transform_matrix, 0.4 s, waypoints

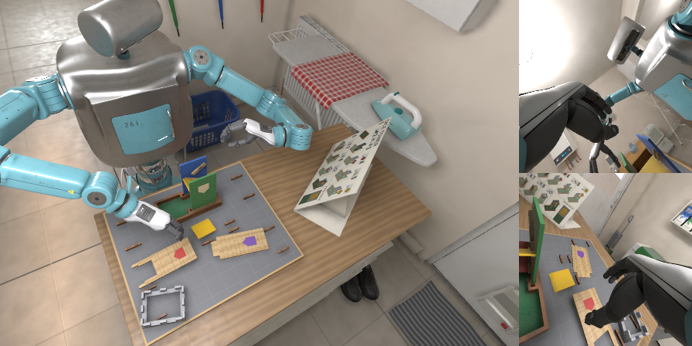R 537 -71 1014, -1 19 -98, 80 59 10, 75, tips 15 2 124, 21 92 125, 4 91 125. L 419 183 1156, -28 -77 -57, 25 51 -82, 24, tips 15 -28 124, 21 -66 125, 4 -67 125. Base. Camera 954 -114 1814, -47 39 -79, 51 85 12
right matrix: -0.600 0.800 -0.014 0.537 0.785 0.591 0.186 -0.071 0.158 0.101 -0.982 1.014; gripper: 0.075; thumb: 0.015 0.002 0.124; index: 0.021 0.092 0.125; middle: 0.004 0.091 0.125
left matrix: -0.925 0.253 -0.283 0.419 0.376 0.509 -0.774 0.183 -0.052 -0.822 -0.566 1.156; gripper: 0.024; thumb: 0.015 -0.028 0.124; index: 0.021 -0.066 0.125; middle: 0.004 -0.067 0.125
base: 0.000 0.000 0.000

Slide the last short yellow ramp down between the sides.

right matrix: -0.871 0.487 0.066 0.534 0.491 0.867 0.088 -0.023 -0.014 0.109 -0.994 0.976; gripper: 0.074
left matrix: -0.925 0.253 -0.283 0.419 0.376 0.509 -0.774 0.183 -0.052 -0.823 -0.566 1.156; thumb: 0.015 -0.027 0.124; middle: 0.004 -0.066 0.125
